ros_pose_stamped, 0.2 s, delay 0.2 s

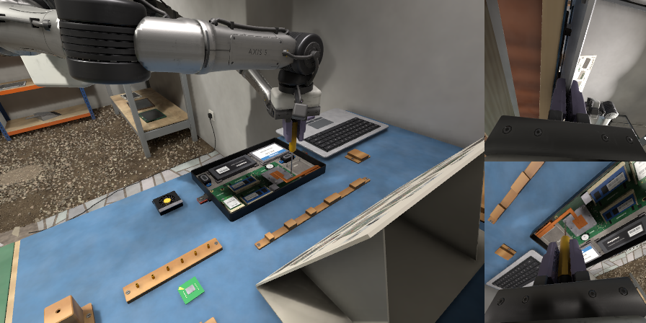R 616 -136 136, 0 0 -100, -94 -35 0, 16. L 639 231 12, 75 -66 0, 0 0 100, 5. Base. Camera 659 -672 406, -26 80 -54, 96 26 -7
right_pose: {position: {x: 0.6155, y: -0.1360, z: 0.1358}, orientation: {x: -0.821, y: 0.571, z: 0.002, w: 0.001}}
right_gripper: {position: 0.0161}
left_pose: {position: {x: 0.6393, y: 0.2311, z: 0.0123}, orientation: {x: 0.645, y: 0.292, z: 0.292, w: 0.643}}
left_gripper: {position: 0.0046}
base: {forward: 0.0000, left: 0.0000, turn_left: 0.000}

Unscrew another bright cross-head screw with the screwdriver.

right_pose: {position: {x: 0.6167, y: -0.1340, z: 0.1328}, orientation: {x: -0.994, y: 0.112, z: -0.002, w: -0.001}}
right_gripper: {position: 0.0000}
left_pose: {position: {x: 0.6392, y: 0.2310, z: 0.0124}, orientation: {x: 0.644, y: 0.291, z: 0.294, w: 0.644}}
left_gripper: {position: 0.0000}
base: {forward: -0.0001, left: 0.0001, turn_left: 0.000}
